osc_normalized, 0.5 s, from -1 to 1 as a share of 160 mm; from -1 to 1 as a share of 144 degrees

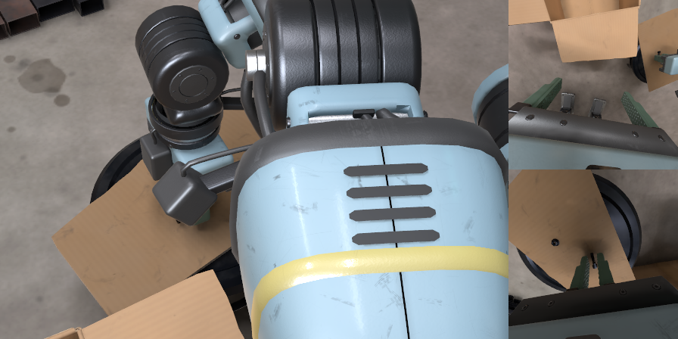R 452 -247 175, -1 0 -100, -39 92 1, 16. L 366 2 394, 0 0 -100, 0 -100 0, 110. Camera 430 312 889, -5 -64 -76, -100 6 1

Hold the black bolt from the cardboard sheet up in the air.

[0.002, 0.002, -0.048, 0.000, 0.000, 0.000, 0.71, 0.000, 0.000, 0.000, 0.000, 0.000, 0.000, -1.00]
